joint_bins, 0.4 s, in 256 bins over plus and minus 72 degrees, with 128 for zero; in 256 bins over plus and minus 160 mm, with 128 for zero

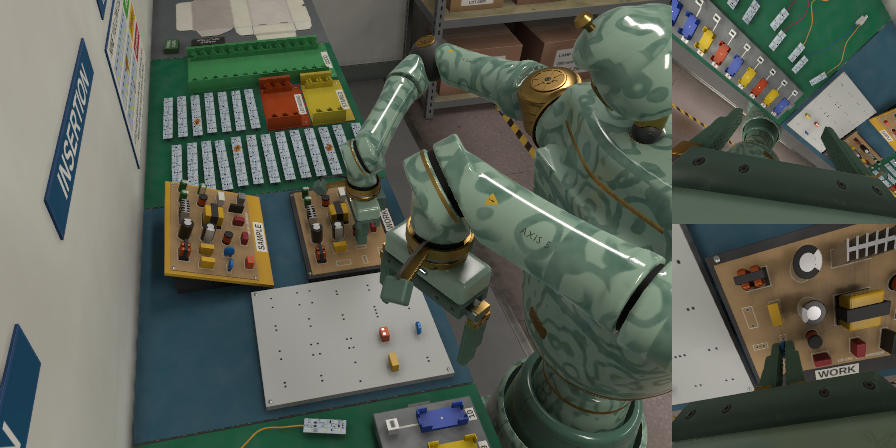R joints 79 71 -91 122 100 -91 80, 395 -322 34, 0 1 -100, 0 -100 -1, 6. L joints 147 36 -113 104 162 -108 124, 437 165 359, 0 0 -100, 50 -87 0, 110. Torso joints 278. Base. Camera 627 589 931, -14 -72 -68, -98 20 -1

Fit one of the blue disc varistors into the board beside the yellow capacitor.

127 128 128 128 127 129 128 0 128 128 128 128 128 128 128 255 128 128 128 128
